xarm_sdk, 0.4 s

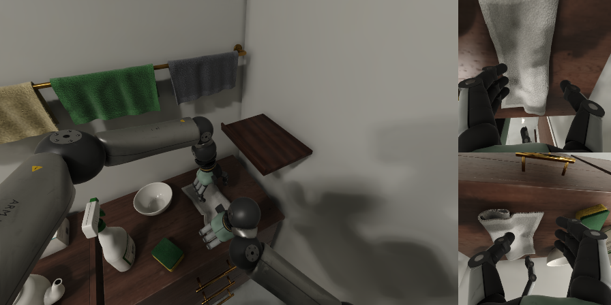R 433 -16 88, 30 27 -91, -52 85 8, 69, tips 0 -44 145, 23 43 146, 0 43 146, -23 43 147. L 604 -13 92, 8 -7 -99, 35 -93 10, 89, tips 0 54 145, 23 -53 147, 0 -53 147, -23 -53 147. Base. Head -8 42. Camera 138 -12 706, 73 -10 -67, -14 -99 0
right.set_servo_cartesian([433.5, -16.4, 88.3, 175.2, 23.5, -150.4])
right.set_gripper_position(465)
right.move_thumb(0.0, -44.1, 144.8)
right.move_index(23.0, 42.7, 146.3)
right.move_middle(0.0, 42.6, 146.5)
right.move_ring(-23.0, 42.6, 146.6)
left.set_servo_cartesian([603.6, -12.6, 92.1, 174.5, -3.0, 21.2])
left.set_gripper_position(599)
left.move_thumb(0.0, 54.1, 144.9)
left.move_index(23.0, -52.9, 146.9)
left.move_middle(0.0, -52.5, 146.7)
left.move_ring(-23.0, -52.9, 146.7)
base.move(0.0, 0.0, 0.0)
head.move(-8.0, 41.9)

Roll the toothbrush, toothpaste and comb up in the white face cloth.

right.set_servo_cartesian([429.7, -18.1, 88.9, 173.7, 24.5, -149.8])
right.set_gripper_position(469)
right.move_thumb(0.0, -44.0, 144.7)
right.move_index(23.0, 43.1, 146.3)
right.move_middle(0.0, 42.9, 146.5)
right.move_ring(-23.0, 42.3, 146.6)
left.set_servo_cartesian([593.3, -28.1, 85.3, 176.6, -2.7, 21.1])
left.set_gripper_position(605)
left.move_thumb(0.0, 53.9, 144.8)
left.move_index(23.0, -53.3, 146.8)
left.move_middle(0.0, -53.1, 146.7)
left.move_ring(-23.0, -53.3, 146.7)
